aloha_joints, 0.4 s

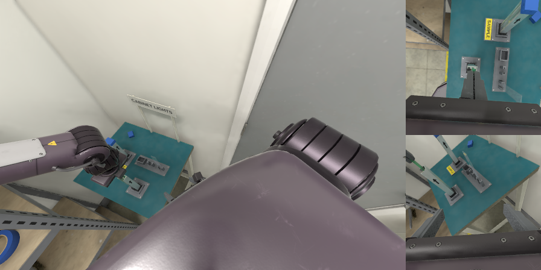R joints -2 43 -92 128 74 -34 -152, 283 -67 182, 75 20 -63, -1 -95 -32, 110. L joints 107 14 -128 108 -62 -11 29, 468 95 234, 29 14 -95, 48 -88 2, 0. Torso joints 895. Base. Head -39 56. Camera 109 -46 794, 43 -35 -83, -63 -77 0
[1.873, 0.253, -2.232, 1.882, -1.077, -0.190, 0.502, 0.00, -0.040, 0.742, -1.598, 2.236, 1.291, -0.600, -2.650, 1.00, 0.895, 0.000, 0.000, 0.000, -0.685, 0.985]

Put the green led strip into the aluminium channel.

[1.778, 0.244, -2.238, 1.824, -1.062, -0.257, 0.470, 0.13, -0.040, 0.742, -1.598, 2.236, 1.292, -0.600, -2.651, 1.00, 0.895, 0.000, 0.000, 0.000, -0.685, 0.985]
